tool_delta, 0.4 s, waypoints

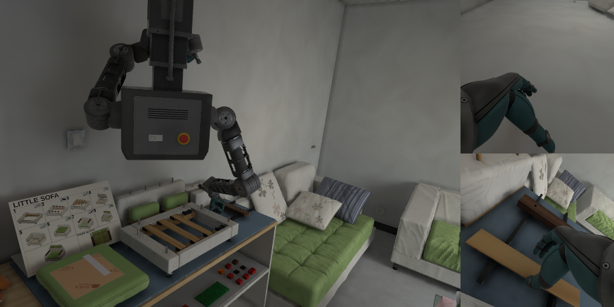R -22 811 1662, -11 99 -12, 65 16 74, 46, tips 15 16 125, 24 77 126, 6 77 125, -10 40 66. L -271 -47 1748, -69 54 48, -40 27 -87, 96, tips 15 12 123, 21 -106 124, 4 -106 125, -13 -107 122. Base. Camera 864, 2 25 97, 100 -9 0

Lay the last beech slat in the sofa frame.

R501489492484498495499t500499500i500500500r500500500 L500500500499502500500 B500500500
